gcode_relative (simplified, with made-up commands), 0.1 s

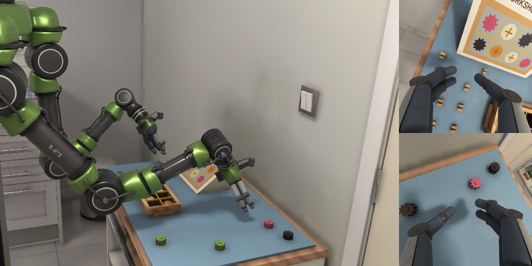R 738 -67 69, 48 -19 -86, -8 -98 17, 36, tips 0 -28 145, 12 26 146, -12 26 146. L 469 314 100, 43 10 -89, 51 -85 15, 32, tips 0 25 145, 12 -24 146, -12 -24 147. Base. Camera 441 -1228 683, 11 94 -31, 99 -10 5

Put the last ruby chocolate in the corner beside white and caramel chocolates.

T1 G91 G1 X12.1 Y-7.4 Z-2.2 A0.4 B-0.1 C1.4 S36.5
T2 G91 G1 X0.0 Y0.0 Z0.0 A0.0 B0.0 C0.0 S31.8
